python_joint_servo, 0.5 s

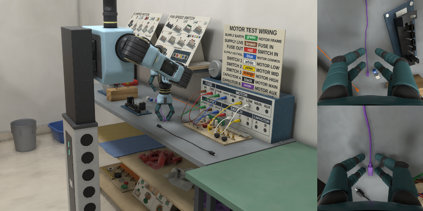R joints 61 -3 -94 74 62 -80 106, 382 100 815, 0 0 -100, 91 -42 0, 20, tips 18 -18 131, 19 18 131, -19 18 131, -19 -18 131. L joints 70 68 -83 107 80 -81 19, 447 313 922, 0 0 -100, -94 35 -1, 19, tips 18 18 131, 19 -18 131, -19 -18 131, -19 18 131. Torso joints 746. Base. Camera -537 -1624 1437, 44 86 -27, 89 -45 1
right.servo_j([1.057, -0.060, -1.638, 1.287, 1.080, -1.400, 1.842])
right.gripper.move(0.020)
right.move_thumb(0.018, -0.018, 0.131)
right.move_index(0.019, 0.018, 0.131)
right.move_middle(-0.019, 0.018, 0.131)
right.move_ring(-0.019, -0.018, 0.131)
left.servo_j([1.226, 1.185, -1.446, 1.859, 1.388, -1.414, 0.324])
left.gripper.move(0.019)
left.move_thumb(0.018, 0.018, 0.131)
left.move_index(0.019, -0.018, 0.131)
left.move_middle(-0.019, -0.018, 0.131)
left.move_ring(-0.019, 0.018, 0.131)
torso.move(0.746)
base.move(0.000, 0.000, 0.000)

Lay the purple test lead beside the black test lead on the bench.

right.servo_j([1.054, -0.077, -1.636, 1.255, 1.080, -1.395, 1.837])
right.move_thumb(0.018, -0.018, 0.132)
left.gripper.move(0.020)
